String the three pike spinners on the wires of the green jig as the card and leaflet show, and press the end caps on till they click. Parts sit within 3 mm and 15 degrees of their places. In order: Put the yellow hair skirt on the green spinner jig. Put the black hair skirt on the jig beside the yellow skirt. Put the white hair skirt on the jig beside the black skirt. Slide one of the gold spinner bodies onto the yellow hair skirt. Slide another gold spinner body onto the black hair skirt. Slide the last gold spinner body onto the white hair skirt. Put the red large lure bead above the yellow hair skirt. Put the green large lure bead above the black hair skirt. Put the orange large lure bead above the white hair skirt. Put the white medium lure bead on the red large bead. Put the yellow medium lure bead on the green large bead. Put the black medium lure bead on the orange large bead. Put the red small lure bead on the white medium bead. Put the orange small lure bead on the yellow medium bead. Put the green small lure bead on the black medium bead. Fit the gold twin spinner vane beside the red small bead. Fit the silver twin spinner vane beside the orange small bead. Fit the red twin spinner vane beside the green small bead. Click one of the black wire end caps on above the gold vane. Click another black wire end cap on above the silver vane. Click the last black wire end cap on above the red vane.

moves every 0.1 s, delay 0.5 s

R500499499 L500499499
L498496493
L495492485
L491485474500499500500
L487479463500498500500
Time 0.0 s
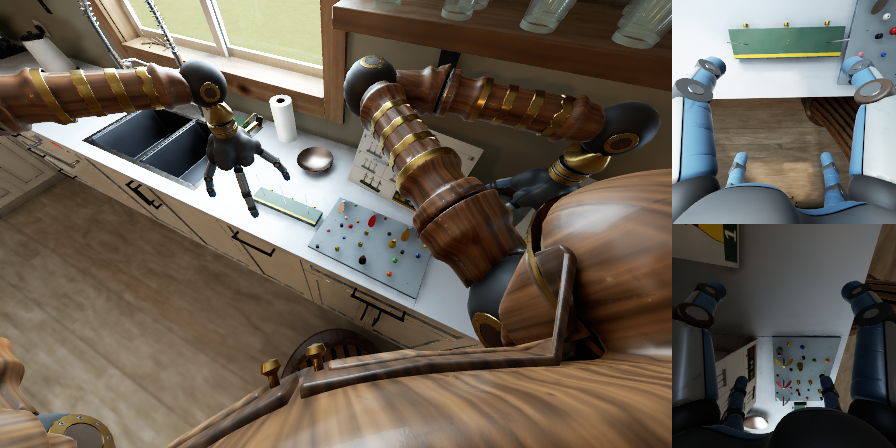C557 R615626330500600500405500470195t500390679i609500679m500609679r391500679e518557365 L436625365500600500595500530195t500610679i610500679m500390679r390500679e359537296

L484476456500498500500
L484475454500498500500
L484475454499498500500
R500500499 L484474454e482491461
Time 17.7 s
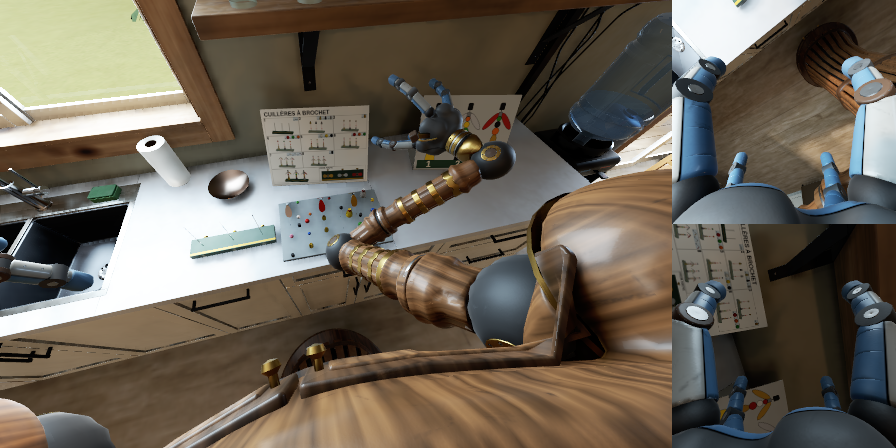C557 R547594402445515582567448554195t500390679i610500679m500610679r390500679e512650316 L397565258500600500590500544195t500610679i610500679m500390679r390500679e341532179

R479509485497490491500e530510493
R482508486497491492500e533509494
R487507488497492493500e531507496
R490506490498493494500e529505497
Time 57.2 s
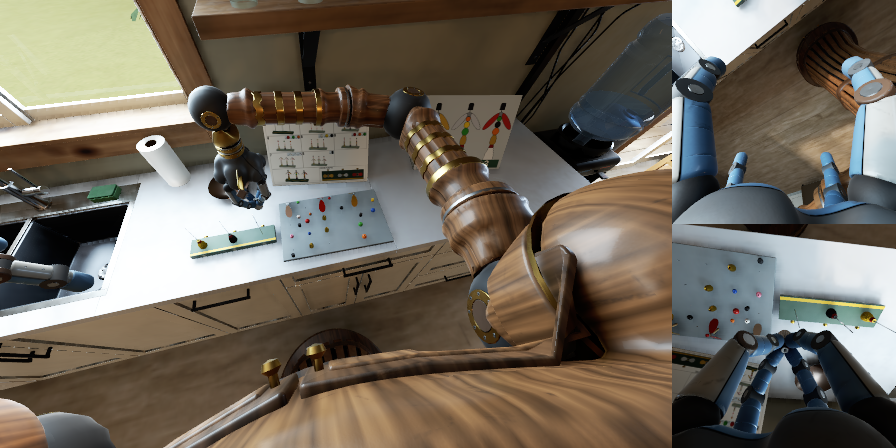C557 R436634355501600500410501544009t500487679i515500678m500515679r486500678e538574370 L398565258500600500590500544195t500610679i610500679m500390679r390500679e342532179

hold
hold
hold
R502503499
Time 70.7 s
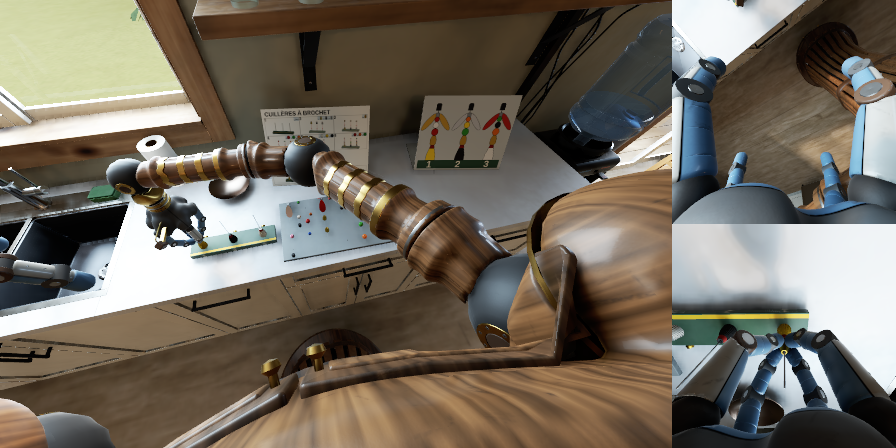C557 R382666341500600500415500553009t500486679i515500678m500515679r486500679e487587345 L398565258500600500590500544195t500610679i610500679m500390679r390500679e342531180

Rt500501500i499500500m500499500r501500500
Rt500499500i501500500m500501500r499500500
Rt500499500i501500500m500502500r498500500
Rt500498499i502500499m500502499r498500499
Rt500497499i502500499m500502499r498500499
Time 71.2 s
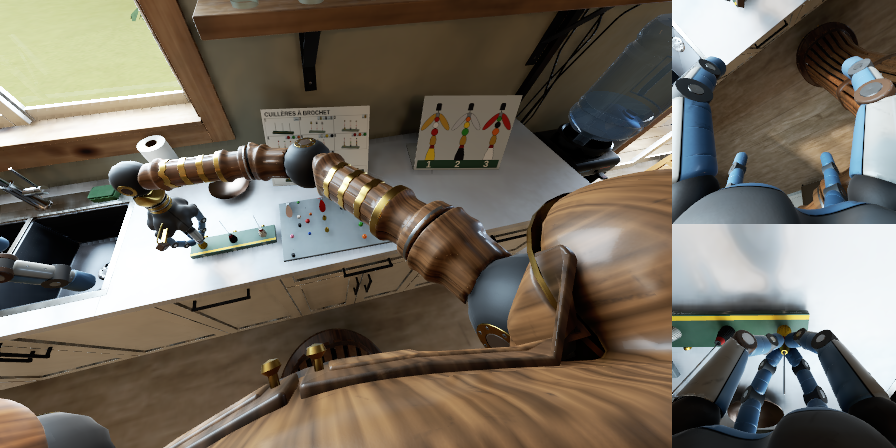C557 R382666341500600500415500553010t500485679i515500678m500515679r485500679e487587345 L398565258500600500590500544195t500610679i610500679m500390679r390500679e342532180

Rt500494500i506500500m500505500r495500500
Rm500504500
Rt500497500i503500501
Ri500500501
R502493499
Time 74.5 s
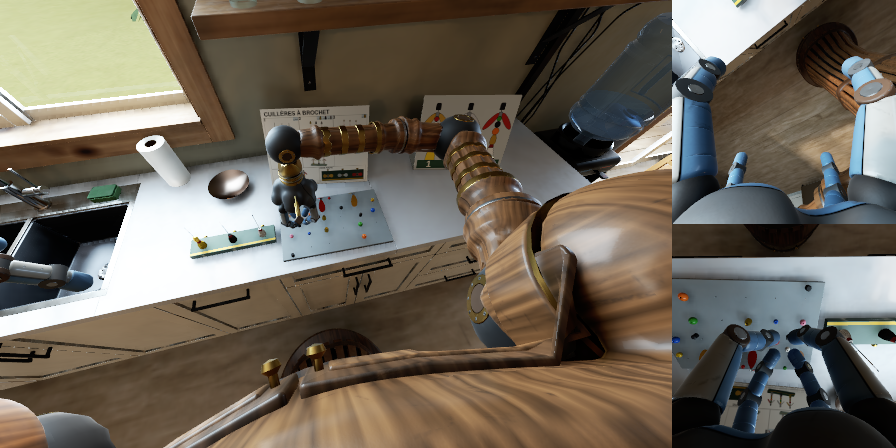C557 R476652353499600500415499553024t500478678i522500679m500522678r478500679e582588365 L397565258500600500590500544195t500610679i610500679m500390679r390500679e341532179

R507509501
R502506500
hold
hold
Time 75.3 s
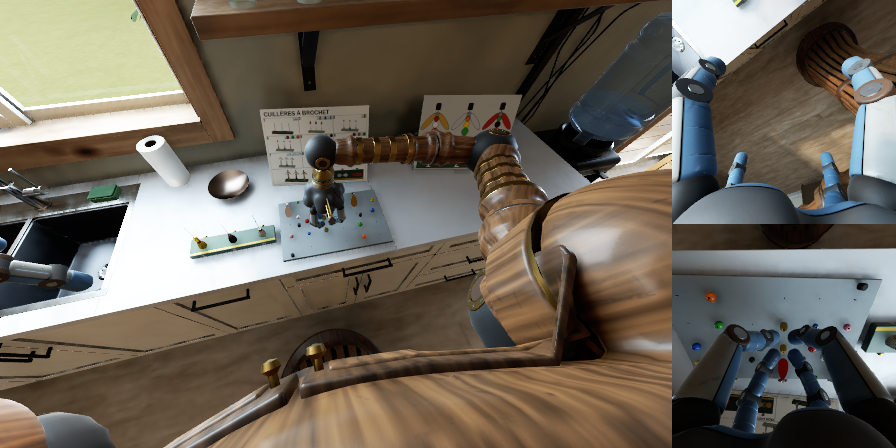C557 R492662359500600500415500553024t500478678i521500679m500522678r478500679e596592359 L397565258500600500590500544195t500610679i610500679m500390679r390500679e341532179

R501526500
R501524499
R502519499
R502514499
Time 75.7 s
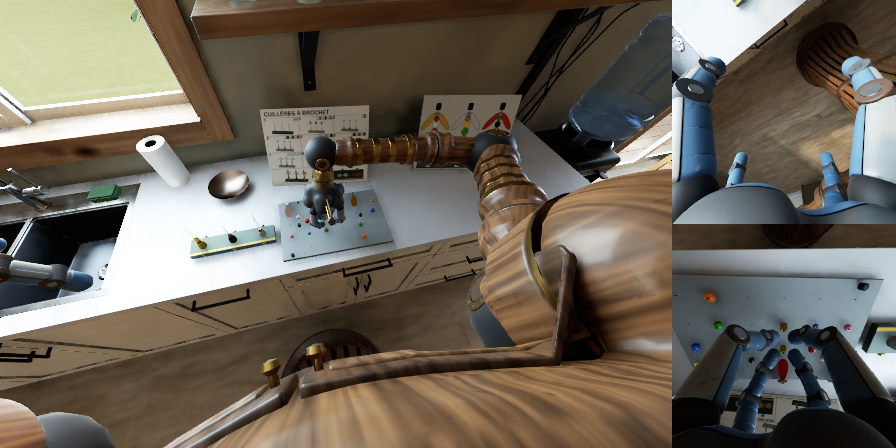C557 R492664358500600500415500553024t500478678i521500679m500522678r478500679e596594359 L397565258500600500590500544195t500610679i610500679m500390679r390500679e341532179

R501511499
R501506499
hold
Ri501500500
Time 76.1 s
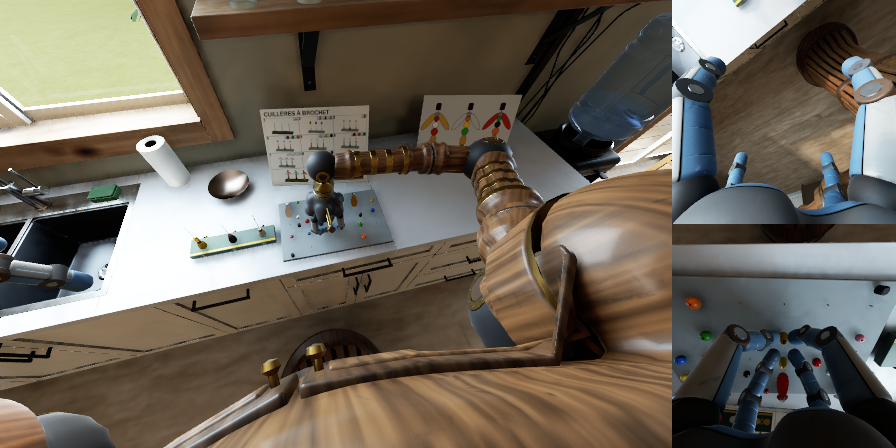C557 R492675358500600500415500553024t500478678i522500679m500522678r478500679e596598357 L397565258500600500590500544195t500610679i610500679m500390679r390500679e341532179

hold
hold
Rt500504500i496500500m500496500r504500500
hold
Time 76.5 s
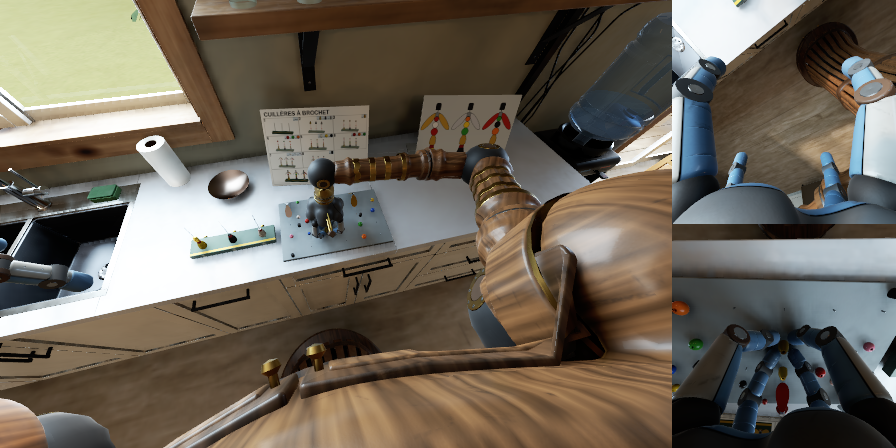C557 R492679358500600500415500553024t500478678i521500679m500522678r479500679e596600357 L397565258500600500590500544195t500610679i610500679m500390679r390500679e341532179

Rt500504500m500496500r505500500
Rt500504500i495500500m500495500r505500500
Rt500504500i496500500r505500500
Rt500504500i495500500m500495500r505500500
Rt500502499i496500498m500496498r504500498
Rt500507496i488500493m500489493r512500493
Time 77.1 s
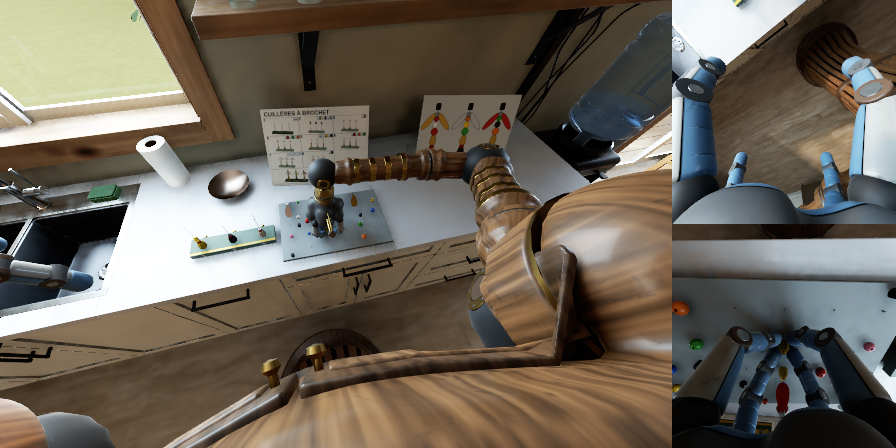C557 R492679358500600500415500553017t500482678i518500679m500518679r482500679e596600357 L397565258500600500590500544195t500610679i610500679m500390679r390500679e341532179

Rt500512492i481500488m500482488r519500488
Rt500513492i480500487m500480488r520500487
R501498499m500481488
R501493499m500482489
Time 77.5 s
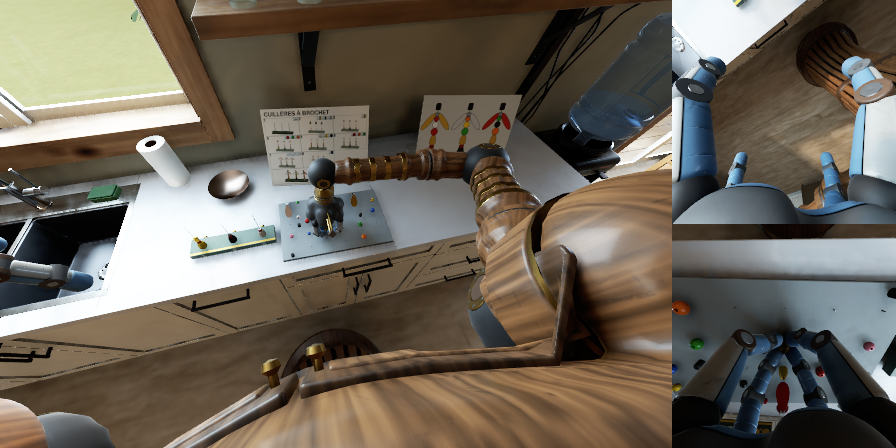C557 R492679359500600500415500553012t500484679i516500680m500516679r485500680e596600357 L397565258500600500590500544195t500610679i610500679m500390679r390500679e341532179

R501486500
R501480500
R498474498e496487506
R493467498e490481510
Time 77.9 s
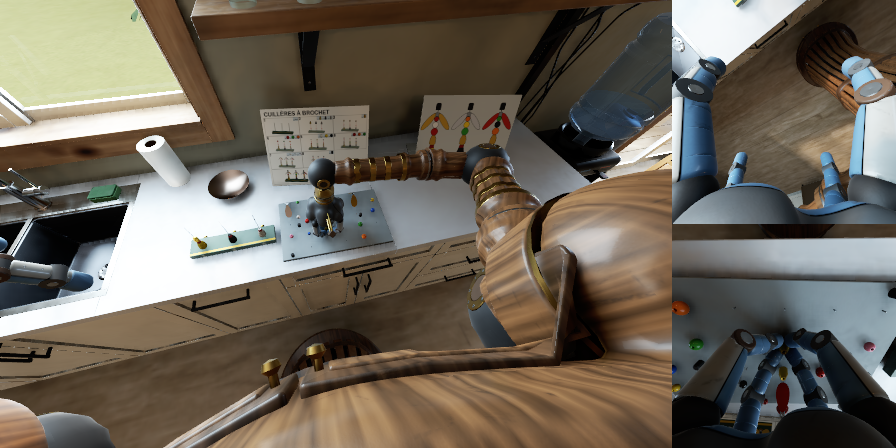C557 R492679358500600500415500553010t500485678i515500678m500515678r486500678e596600357 L397565258500600500590500544195t500610679i610500679m500390679r390500679e341532179

R482466497
R469471495
R459476494
R455478494
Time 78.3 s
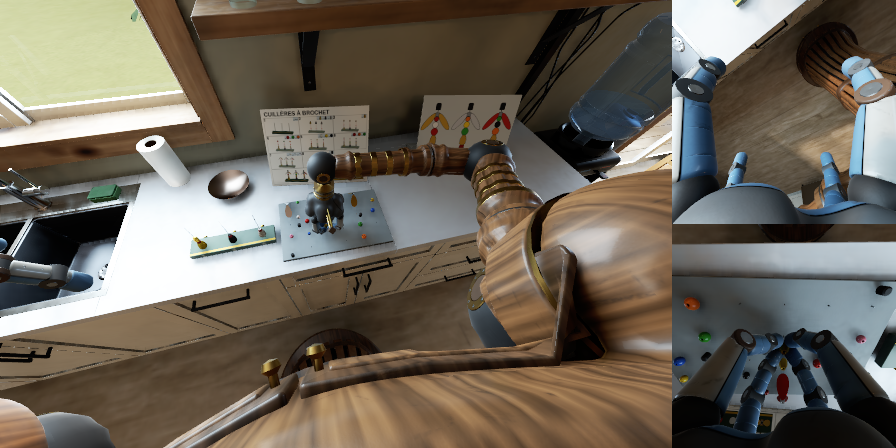C557 R491670358500600500416500553010t500485678i515500678m500515678r486500678e595596358 L397565258500600500590500544195t500610679i610500679m500390679r390500679e341532179

R454479493e450487513
R454479493
R454480493
R454482493
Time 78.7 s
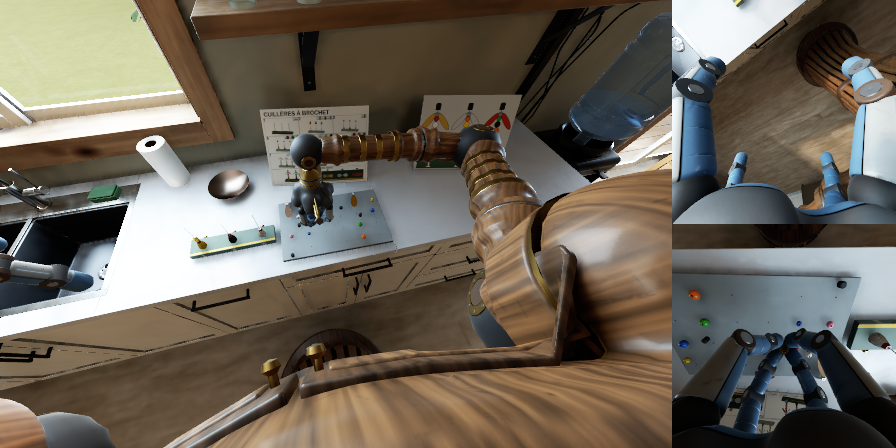C557 R478657357500600500415500553010t500485678i515500678m500515678r486500678e582590365 L397565258500600500590500544195t500610679i610500679m500390679r390500679e341532179

R454483492e451487502
R453484493
R452485493
R453488493
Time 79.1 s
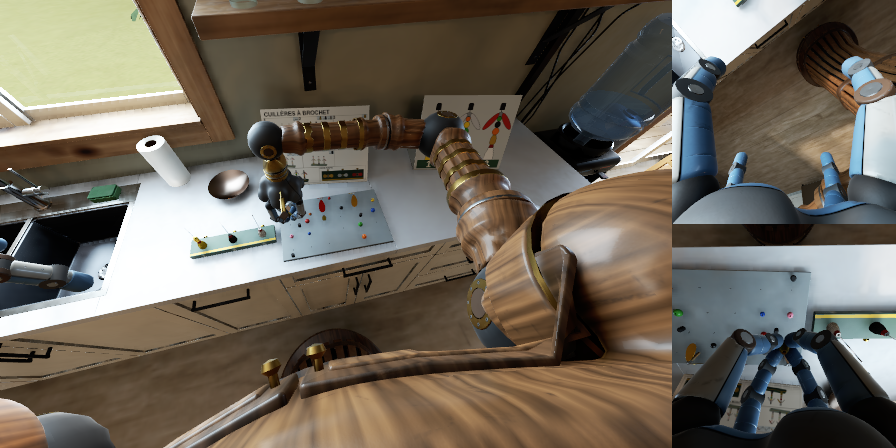C557 R455647354501600500415501553010t500485678i515500678m500515678r486500678e560585369 L398565258500600500590500544195t500610679i610500679m500390679r390500679e341532179

R456490493e455489492
R460492493
R464495494
R469498496
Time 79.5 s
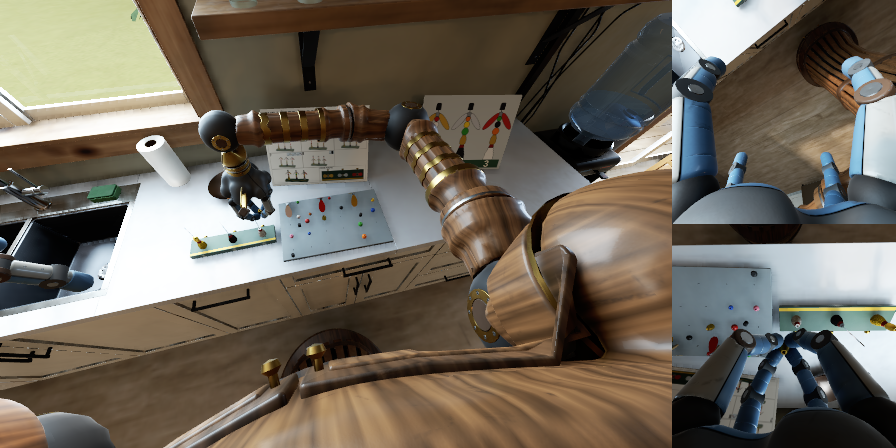C557 R436641351501600500415501553010t500485678i515500678m500515678r486500678e538580369 L398565258500600500590500544195t500610679i610500679m500390679r390500679e341532179

R476501497
R483506497
R490508498
R496508499e493501497
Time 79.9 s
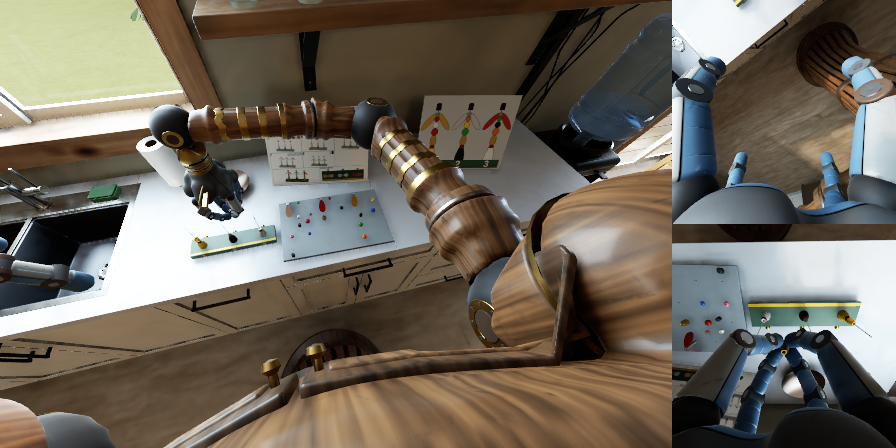C557 R417638348501600500415501553010t500485678i515500678m500515678r486500678e519577365 L398565258500600500590500544195t500610679i610500679m500390679r390500679e342532179

R501505499
hold
R502500500
hold
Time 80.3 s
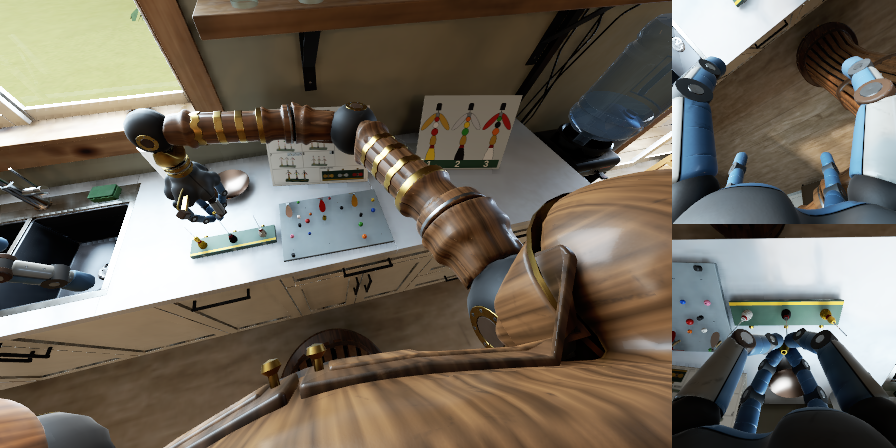C557 R408640347501600500415501553010t500485678i515500678m500515678r486500678e511578361 L398565258500600500590500544195t500610679i610500679m500390679r390500679e342532179

hold
R502503499
R502507499
R502509499
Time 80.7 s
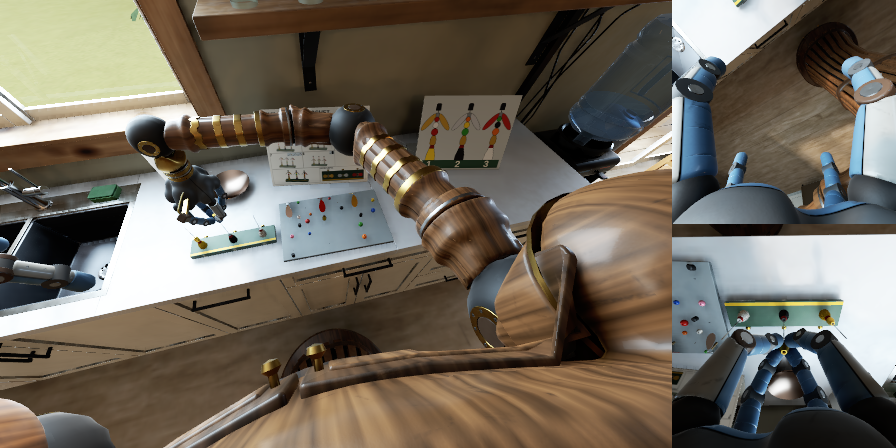C557 R407642348500600500415500553010t500485678i515500678m500515678r486500678e511578361 L398565258500600500590500544195t500610679i610500679m500390679r390500679e342532179

R502511499
R501518499
R501527500
R502534499e498516496
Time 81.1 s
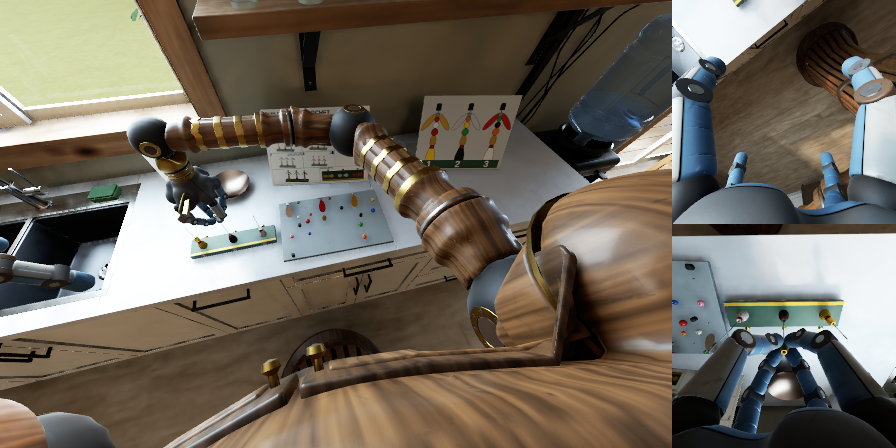C557 R407644348500600500415500553010t500485678i515500678m500515678r486500678e511579361 L398565258500600500590500544195t500610679i610500679m500390679r390500679e342532179

R502537499e498515496
R501529499
R501518499
R502507500
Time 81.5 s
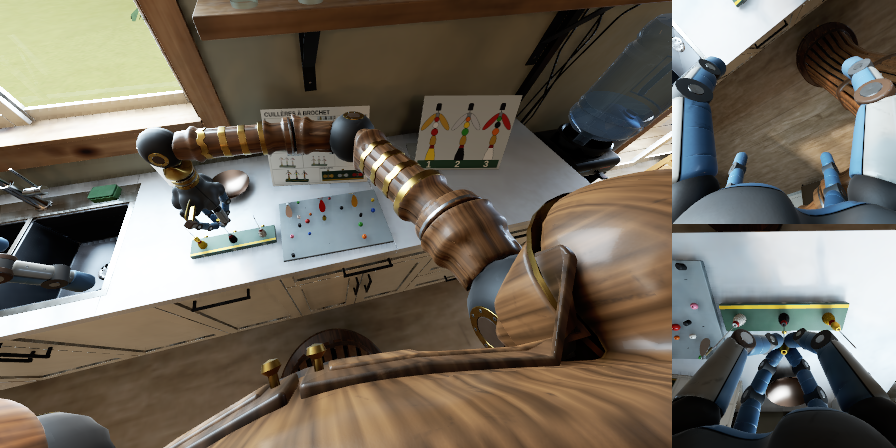C557 R407653348500600500415500553010t500485678i515500678m500515678r486500678e511584360 L398565258500600500590500544195t500610679i610500679m500390679r390500679e342532179

hold
hold
R501499499
hold
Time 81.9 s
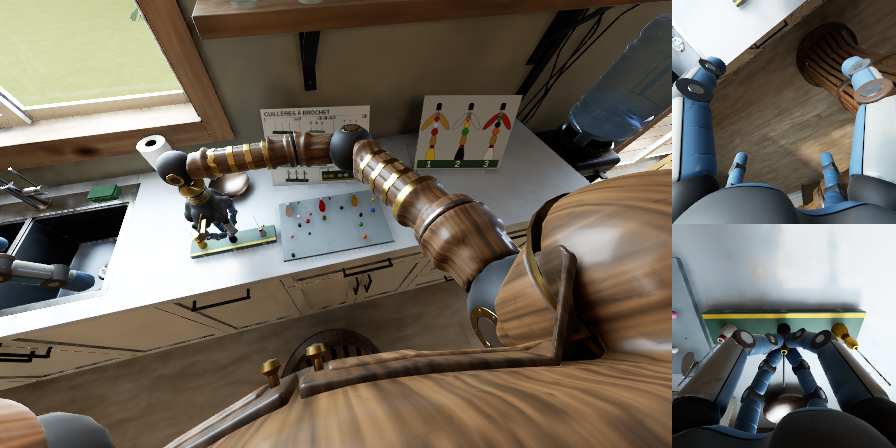C557 R407666347500600500415500553010t500485678i515500678m500515678r486500678e511590359 L398565258500600500590500544195t500610679i610500679m500390679r390500679e342532179

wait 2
Rt500506496i490500494m500491495r510499494
Rt500501500i499500500m500499500r501500500
Rt500499500i501500500m500501500r499500500
Rt500499500i501500500m500502500r499500500
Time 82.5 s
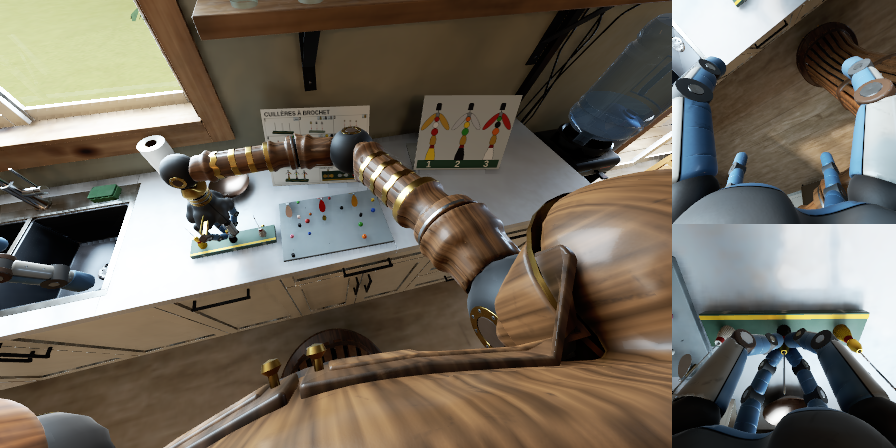C557 R408666348500600500415500553010t500485678i515500678m500515678r486500678e511590359 L398565258500600500590500544195t500610679i610500679m500390679r390500679e342532179

Rt500498499i502500499m500502499r498500499
Rt500497499i502500499m500502499r498500499
Rt500496500i504500500m500503500r496500500
Rt500498500i503500500r496500500
Rt500498501m500503501
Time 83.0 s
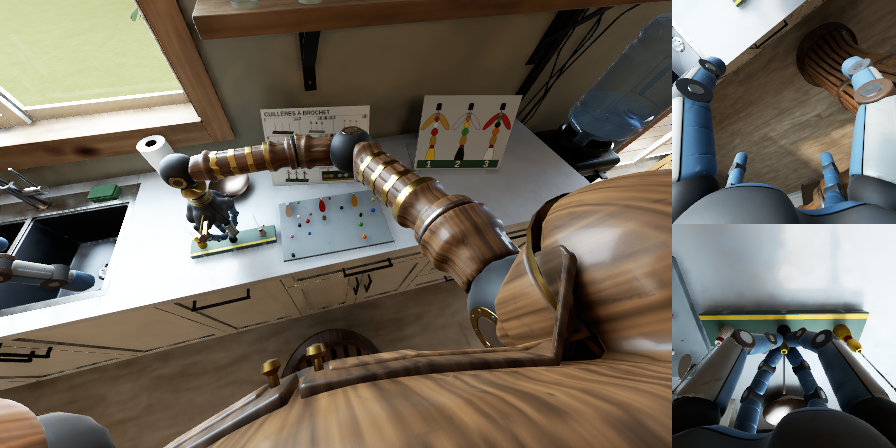C557 R407666348500600500415500553014t500483679i517500679m500517679r484500679e511590359 L398565258500600500590500544195t500610679i610500679m500390679r390500679e342532179

Ri501500500
R501494499r499500501
R501484499m500501500
R502472499
R502461500i501500501e496481503
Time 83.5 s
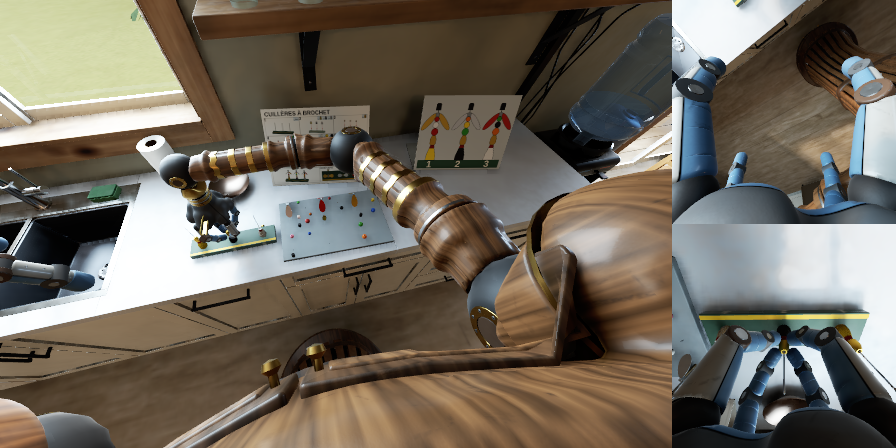C557 R407666348500600500415500553020t500480678i520500678m500519678r480500678e511590359 L398565258500600500590500544195t500610679i610500679m500390679r390500679e342532179

R503458500e497477504
R505461500e499478504
R513470503e506487505
R525480507e520493509
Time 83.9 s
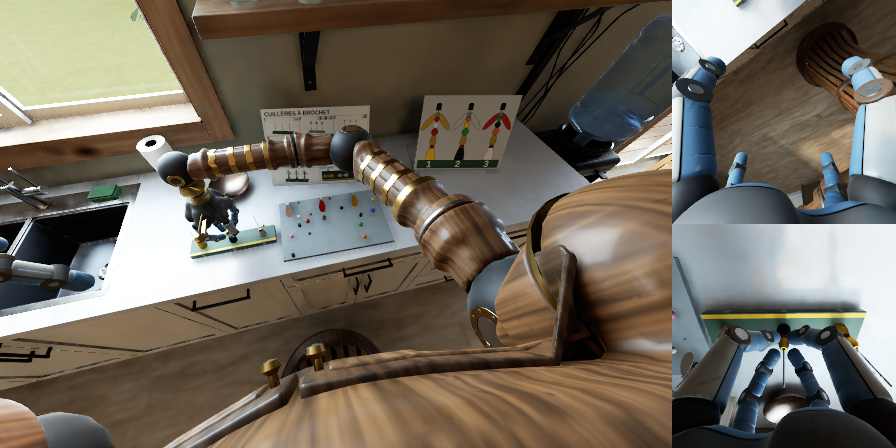C557 R407662347500600500415500553023t500479679i521500678m500521679r479500679e512587360 L398565258500600500590500544195t500610679i610500679m500390679r390500679e342532179

R538490510e533499512
R548496513e540504512
R552500515e545504511
R552502515e546504509
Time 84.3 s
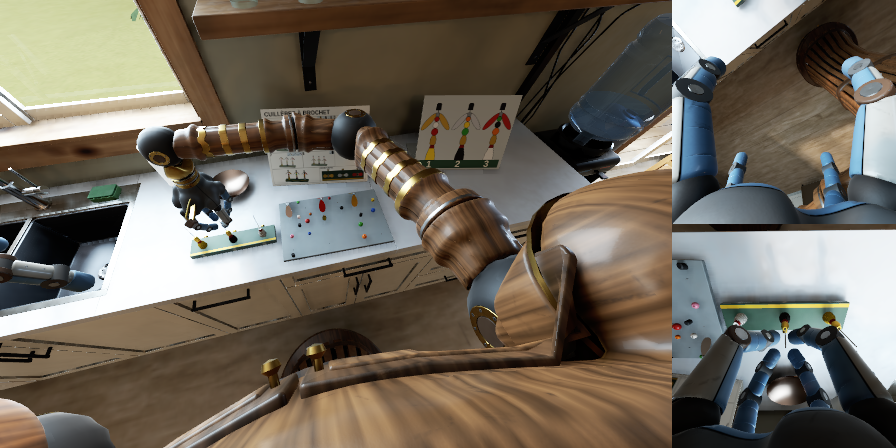C557 R409645348500600501415499553023t500479679i522500679m500521679r479500679e514579362 L398565258500600500590500544195t500610679i610500679m500390679r390500679e342532179

R552504514e546507506
R552506514e549506504
R551509514
R551511515
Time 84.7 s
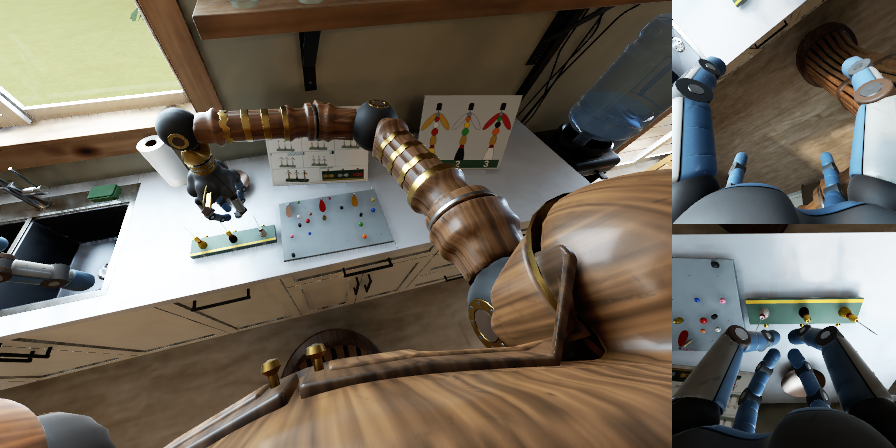C557 R426641353499600501415499553023t500479679i522500679m500521679r479500679e533579368 L398565258500600500590500544195t500610679i610500679m500390679r390500679e342532179

R550514514e546508496
R549515514e545506494
R546516513e541507492
R542516511
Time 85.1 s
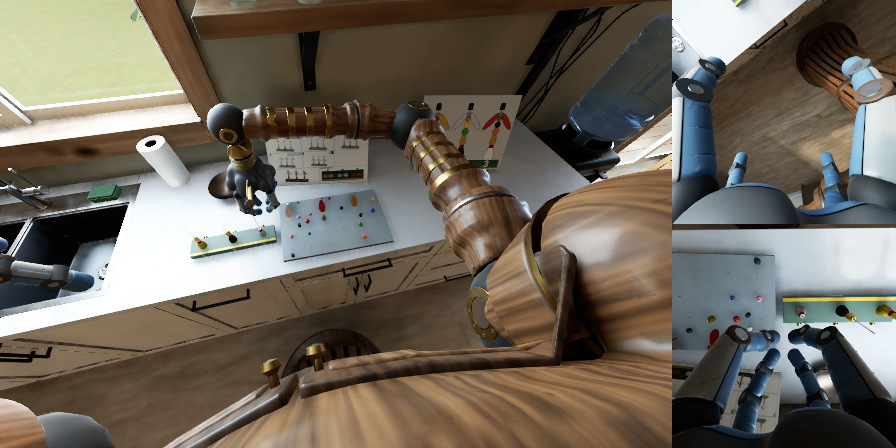C557 R448643360499600501415499553023t500479679i522500679m500521679r479500679e555582370 L398565258500600500590500544195t500610679i610500679m500390679r390500679e341532179

R537515510
R531515508
R525514506
R519513505
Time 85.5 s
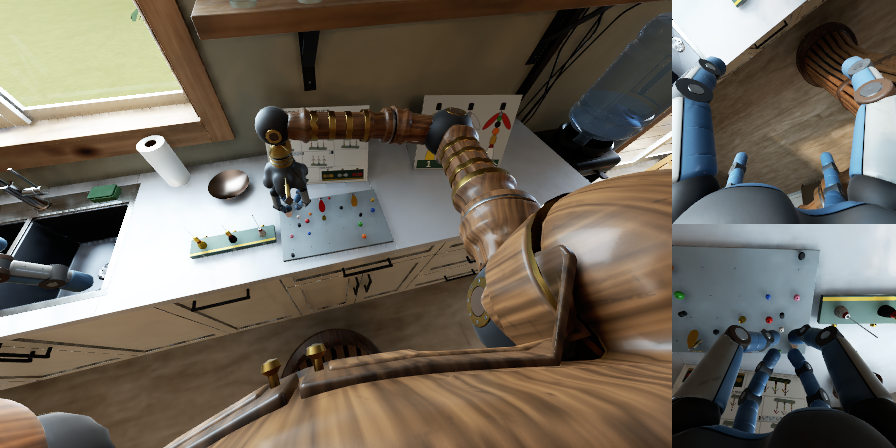C557 R470649366499600500415499553023t500479679i522500679m500521679r479500679e577586367 L398565258500600500590500544195t500610679i610500679m500390679r390500679e341532179

R512511503
R506509501e502500499
R502506499e500500500
R501502499
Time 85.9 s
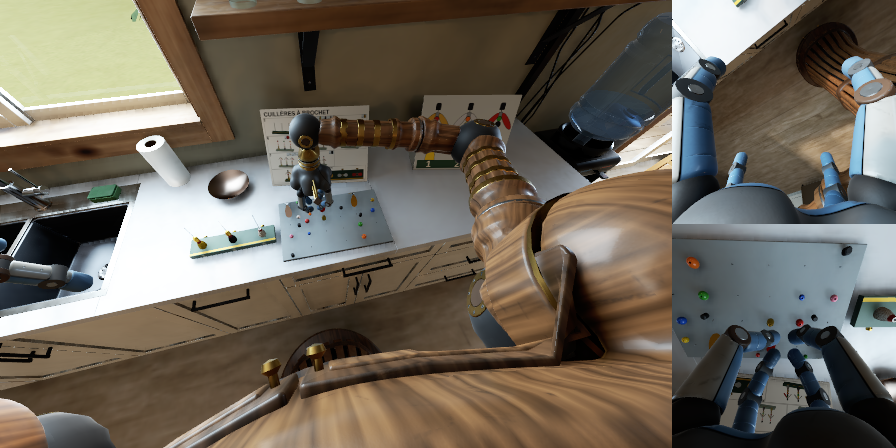C557 R484657371499600500415500553023t500479679i522500679m500521679r479500679e590590362 L397565258500600500590500544195t500610679i610500679m500390679r390500679e341532179

hold
hold
R501506499
R501515499
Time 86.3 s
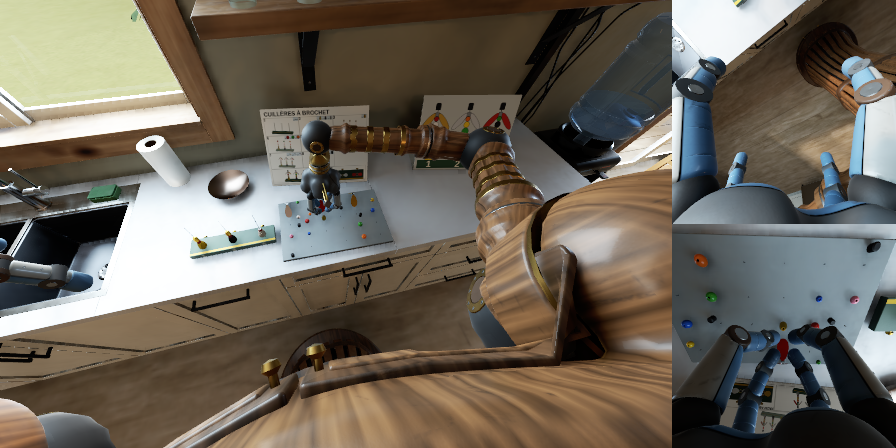C557 R489662372500600500415500553023t500479679i522500679m500521679r479500679e592591361 L397565258500600500590500544195t500610679i610500679m500390679r390500679e341532179

R502523499
R502526500
R501524500
R502519499e498507498
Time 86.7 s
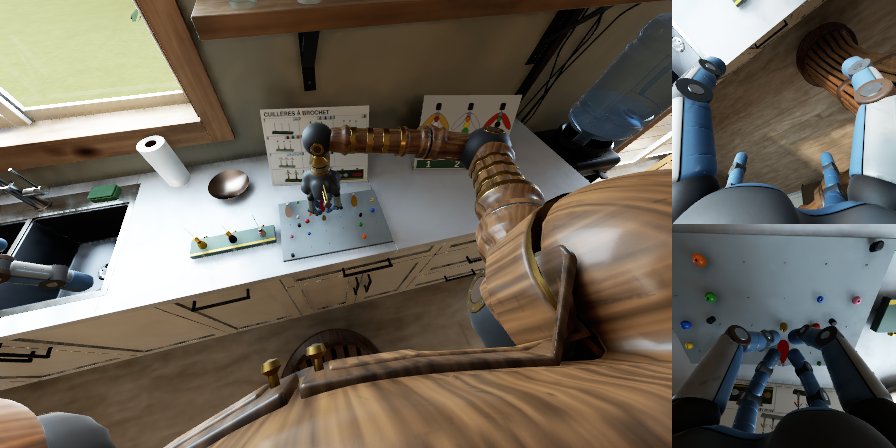C557 R489662372500600500415500553023t500479679i522500679m500521679r479500679e592592361 L397565258500600500590500544195t500610679i610500679m500390679r390500679e341532179

R502514499
R501511499
R501506499
hold
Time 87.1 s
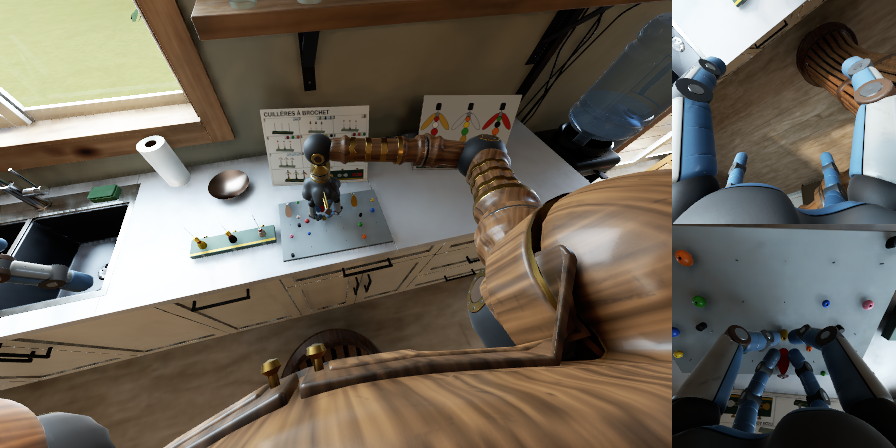C557 R489673372500600500415500553023t500479679i522500679m500521679r479500679e592598359 L397565258500600500590500544195t500610679i610500679m500390679r390500679e341532179

Rr499500500
hold
hold
Rt500505500i495500500m500496500r505500500
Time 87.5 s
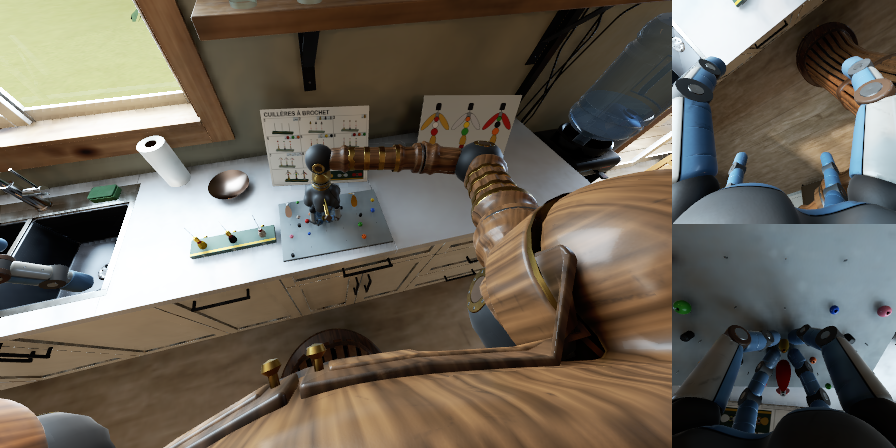C557 R489679372500600500415500553023t500479679i522500679m500521679r479500679e592600358 L397565258500600500590500544195t500610679i610500679m500390679r390500679e341532179

hold
Rt500505500i495500500m500496500
Rt500505500i495500500m500495500r505500500
Rt500505500i495500500m500495500r505500500
Rt500500499i499500500m500498500r501500500
Rt500505496i492500495m500492495r508500495
Rt500511493i484500490m500485490r516500490
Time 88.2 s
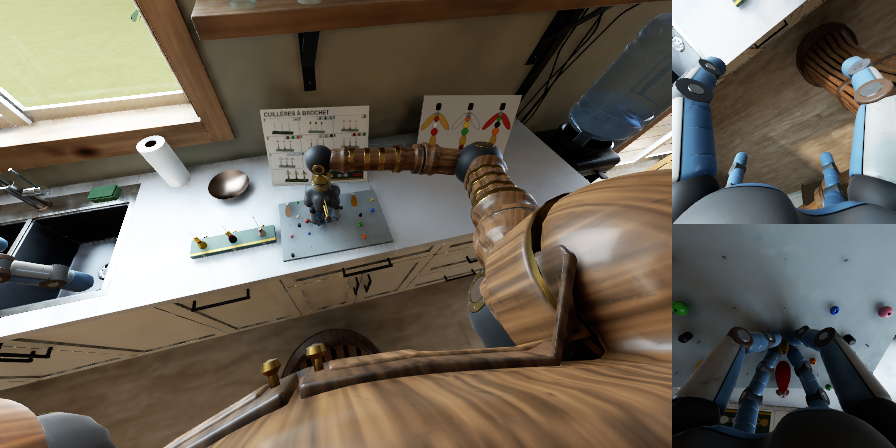C557 R489679372500600500415500553016t500483679i518500679m500518679r482500679e592600358 L397565258500600500590500544195t500610679i610500679m500390679r390500679e341532179

Rt500515492i479500487m500480487r521500487
hold
R501497499
R501493499
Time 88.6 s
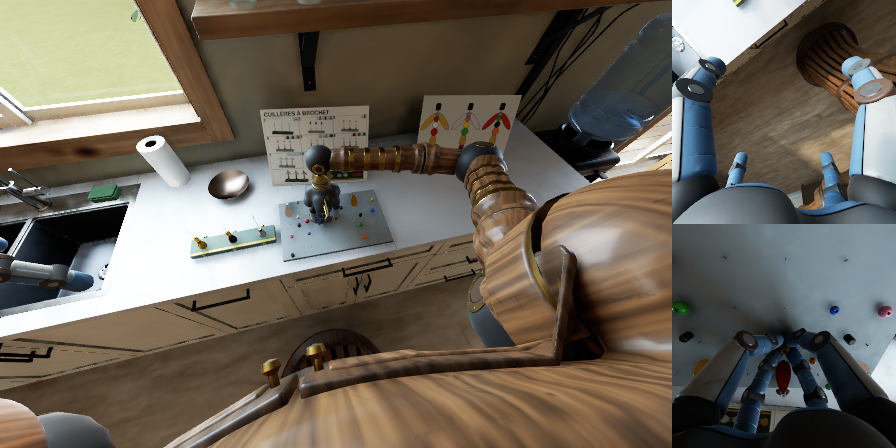C557 R489679372500600500415500553013t500484679i516500680m500517680r484500680e592600359 L397565258500600500590500544195t500610679i610500679m500390679r390500679e341532179

R501487500
R501481500
R499474498
R494468496e493483508
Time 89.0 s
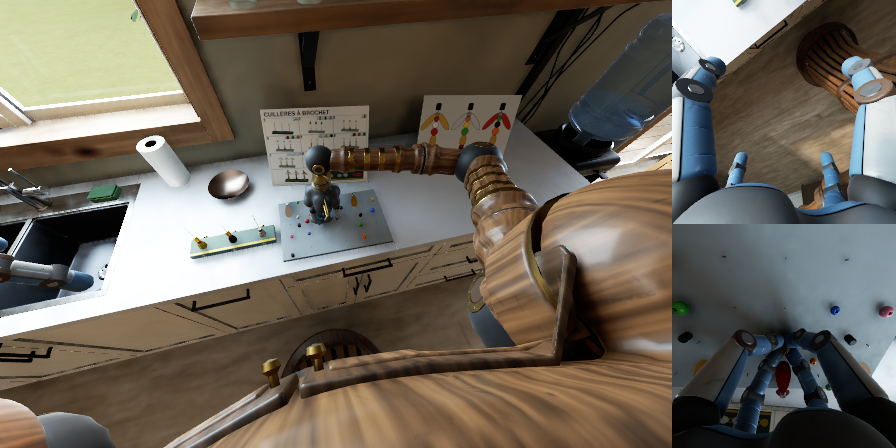C557 R489679372500600500415500553010t500486678i515500678m500515678r485500678e592600358 L397565258500600500590500544195t500610679i610500679m500390679r390500679e341532179

R485466494e483483511
R472471490e471487513
R463476487e461489514
R459478486e456490513
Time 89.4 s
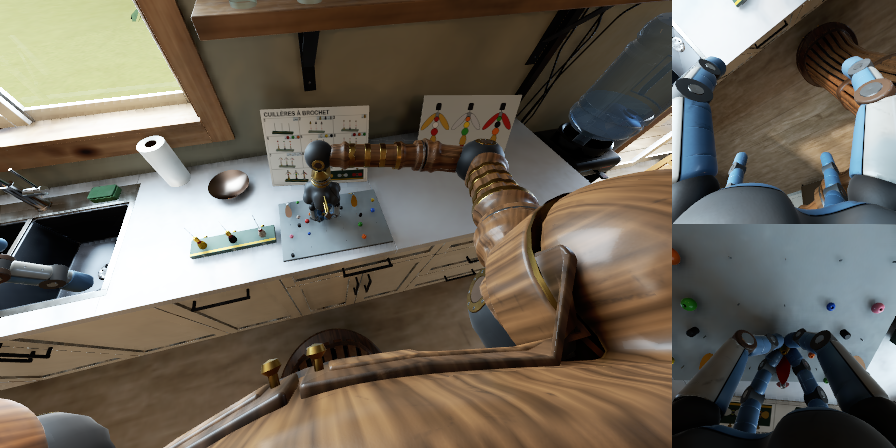C557 R489672372500600500415500553010t500486678i515500678m500515678r485500678e592597359 L397565258500600500590500544195t500610679i610500679m500390679r390500679e341532179

R458478485e455491511
R458478485e454490509
R458478485e454489507
R459478486e456488505
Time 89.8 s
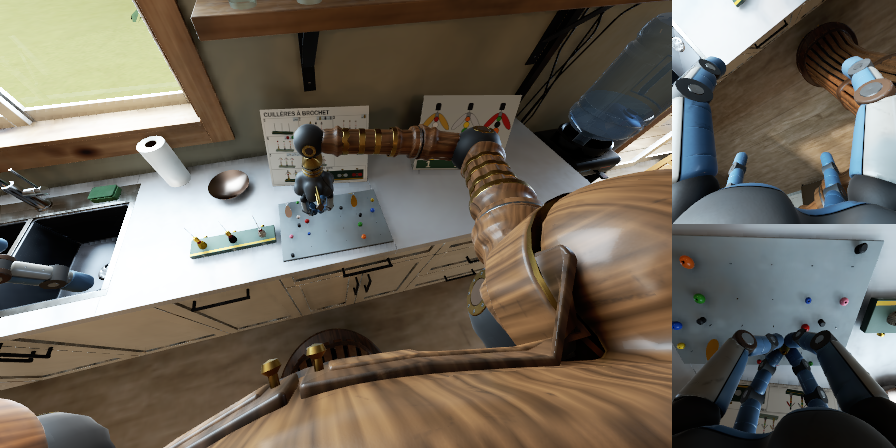C557 R479659369500600500415500553010t500486678i515500678m500515678r485500678e581590365 L397565258500600500590500544195t500610679i610500679m500390679r390500679e341532179

R462480486
R465483487
R469487489
R473490490
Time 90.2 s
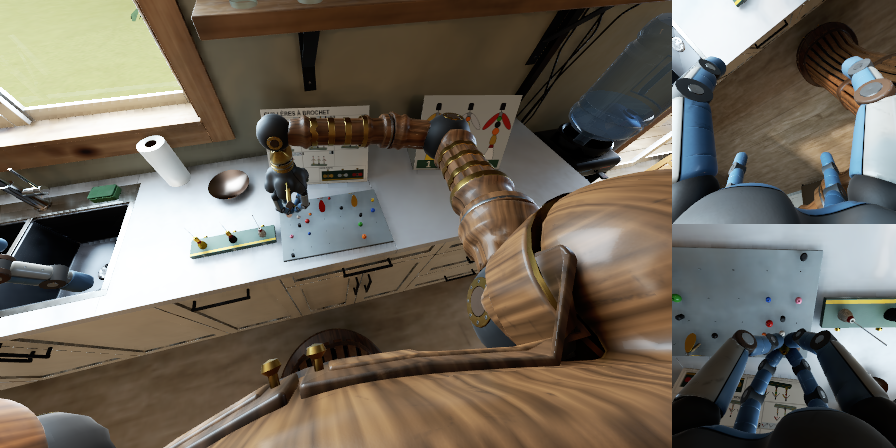C557 R460649362501600500415500553010t500486678i515500678m500515678r485500678e561585369 L398565258500600500590500544195t500610679i610500679m500390679r390500679e341532179

R478495491e476493498
R483500493e482495498
R490504496e486503497
R497507498e494506498
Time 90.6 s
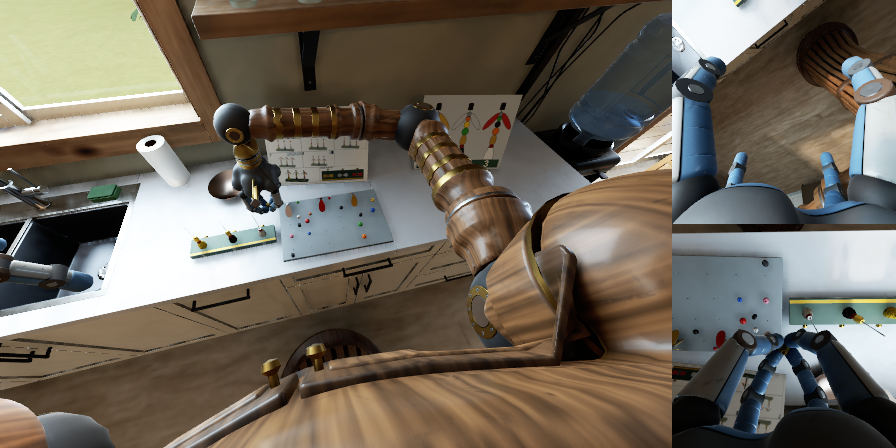C557 R443641357501600500415500553010t500486678i515500678m500515678r485500678e544581370 L398565258500600500590500544195t500610679i610500679m500390679r390500679e341532179

R500505499
R502502499
hold
hold
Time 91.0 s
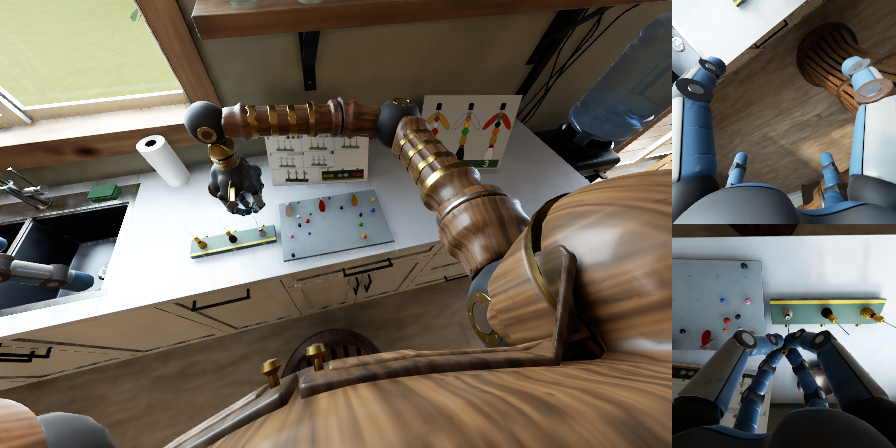C557 R433640354500600500415500553010t500486678i515500678m500515678r485500678e536580369 L398565258500600500590500544195t500610679i610500679m500390679r390500679e342532179

hold
hold
R501503499
R502507499
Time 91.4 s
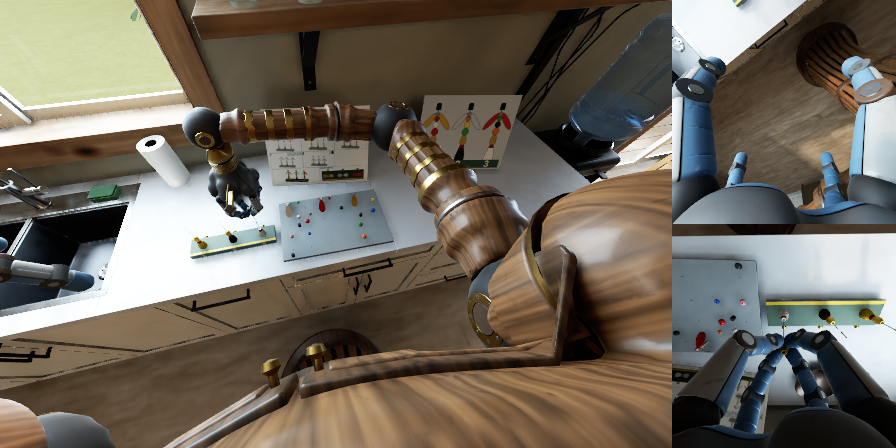C557 R433642354500600500415500553010t500486678i515500678m500515678r485500678e536581368 L398565258500600500590500544195t500610679i610500679m500390679r390500679e341532179

R502509499t500513492m499482489r519499488
R501511499
R501518499
R502527499
R502535500e500517496
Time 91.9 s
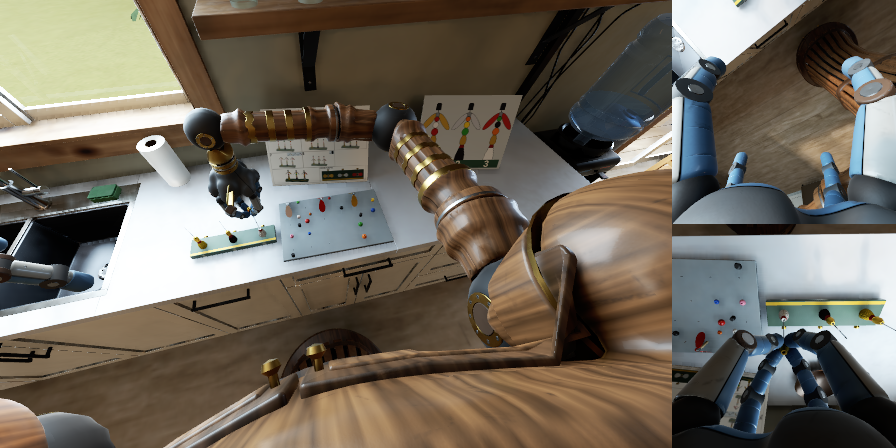C557 R433643353500600500415500553010t500486678i515500678m500515678r485500678e536582368 L398565258500600500590500544195t500610679i610500679m500390679r390500679e341532179

R501537499e499516496
R501529499
R502518499
R502507500
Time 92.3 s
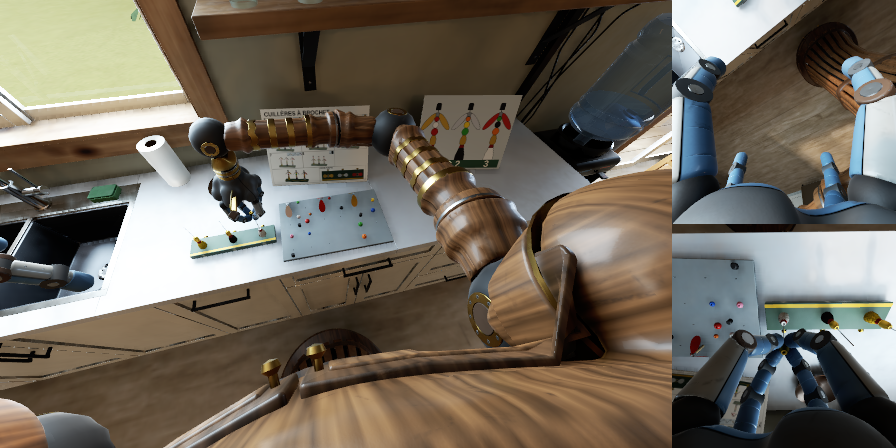C557 R433651353500600500415500553010t500486678i514500678m500515678r485500678e536587367 L398565258500600500590500544195t500610679i610500679m500390679r390500679e341532179

hold
R501499499
hold
hold
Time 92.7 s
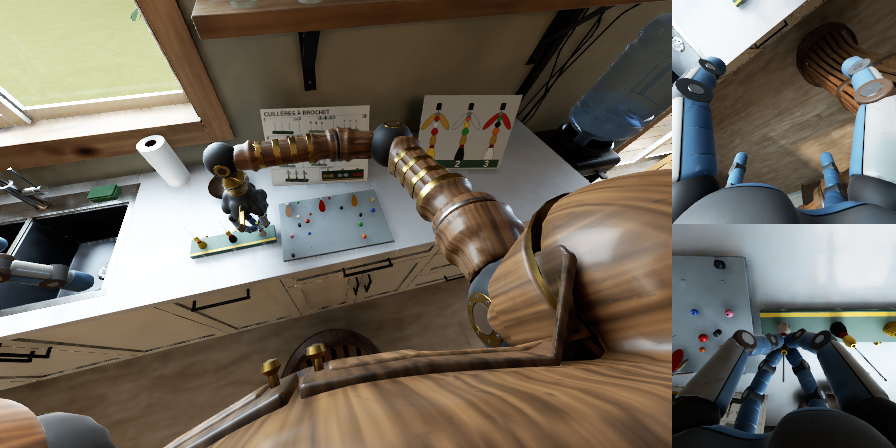C557 R433665353500600500415500553010t500486678i514500678m500515678r485500678e536593366 L398565258500600500590500544195t500610679i610500679m500390679r390500679e342532179

hold
Rt500507496i490500494m500491495r510499494
Rt500501500i499500500m500499500r501500500
Rt500499500i501500500m500501500r499500500
Rt500498500i502500500m500501500r499500500
Rt500498499i502500499m500502499r498500499
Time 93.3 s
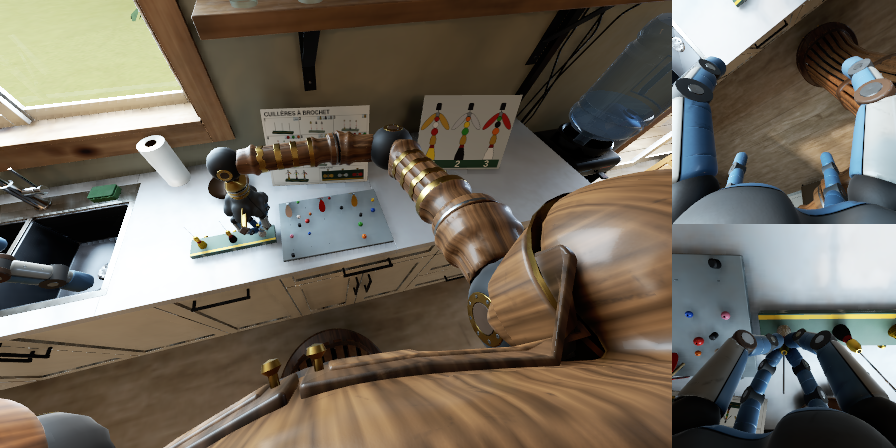C557 R433666353500600500415500553011t500485679i515500679m500516678r485500679e537593366 L398565258500600500590500544195t500610679i610500679m500390679r390500679e341532179

Rt500498499i502500499m500502499r498500499
Rt500495500i505500500m500505500r495500500
hold
Rm500503501
hold
R502495499t500499500
R502487499
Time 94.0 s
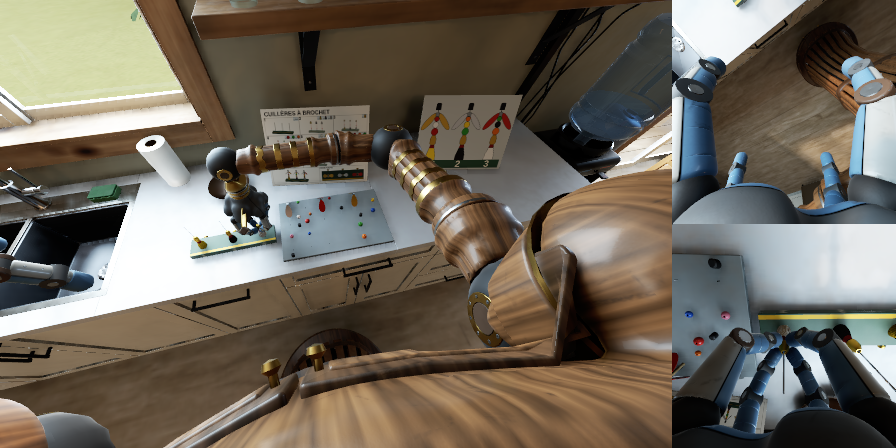C557 R433666353500600500415500553016t500482678i518500678m500518678r482500678e537593366 L398565258500600500590500544195t500610679i610500679m500390679r390500679e341532179

R501477500
R501467500e496481504
R503460500
R506457501
